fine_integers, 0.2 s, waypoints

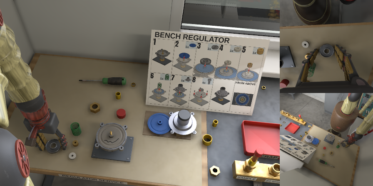R 431 159 21, 1 0 -100, 6 100 0, 66. Camera -37 -179 950, 61 4 -79, 7 -100 1
43051,15919,2096,897,31336,-1,6644

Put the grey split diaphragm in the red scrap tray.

43053,15944,4215,891,31334,-3,6644
